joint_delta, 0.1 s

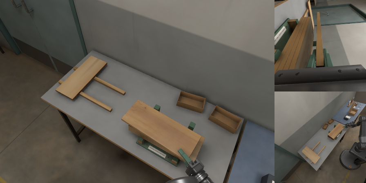R joints 51 58 90 -112 -101 119, 522 -203 191, 45 89 -4, 0 4 100, 16. Torso joints 471. Base. Camera 124 -196 1148, 51 31 -80, 52 -86 0

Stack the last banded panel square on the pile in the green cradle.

R517540430476448514492 B500500500
